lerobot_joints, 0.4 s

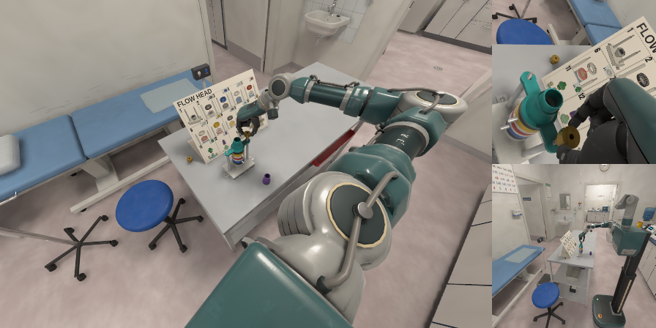R joints 102 104 -110 110 103 -50 -31, 402 -419 1046, 0 1 -100, 86 51 0, 11, tips 16 28 124, 15 65 125, 7 44 67, -10 42 59, -21 40 54. Torso joints 803. Base. Head -49 55. Camera 98 -61 1513, 37 -43 -82, -76 -65 0
{"j1.pos": 102.3, "j2.pos": 103.6, "j3.pos": -110.4, "j4.pos": 109.7, "j5.pos": 103.0, "j6.pos": -49.8, "j7.pos": -31.2, "grip.pos": 12, "thumb_x.pos": 15.9, "thumb_y.pos": 28.3, "thumb_z.pos": 123.8, "index_x.pos": 15.2, "index_y.pos": 65.2, "index_z.pos": 124.9, "middle_x.pos": 6.7, "middle_y.pos": 43.7, "middle_z.pos": 66.6, "ring_x.pos": -9.8, "ring_y.pos": 41.6, "ring_z.pos": 59.4, "little_x.pos": -21.2, "little_y.pos": 40.3, "little_z.pos": 53.9, "t1.pos": 802.6, "forward.pos": 0.0, "left.pos": 0.0, "turn_left.pos": 0.0, "pan.pos": -49.2, "tilt.pos": 55.4}

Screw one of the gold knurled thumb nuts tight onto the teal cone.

{"j1.pos": 101.5, "j2.pos": 103.3, "j3.pos": -111.6, "j4.pos": 109.2, "j5.pos": 103.2, "j6.pos": -48.0, "j7.pos": -32.1, "grip.pos": 0, "thumb_x.pos": 15.8, "thumb_y.pos": 34.3, "thumb_z.pos": 122.8, "index_x.pos": 15.6, "index_y.pos": 59.1, "index_z.pos": 123.9, "middle_x.pos": 6.7, "middle_y.pos": 44.7, "middle_z.pos": 65.6, "ring_x.pos": -9.8, "ring_y.pos": 42.6, "ring_z.pos": 57.7, "little_x.pos": -21.2, "little_y.pos": 41.3, "little_z.pos": 52.9, "t1.pos": 802.6, "forward.pos": 0.0, "left.pos": 0.0, "turn_left.pos": 0.0, "pan.pos": -49.2, "tilt.pos": 55.4}
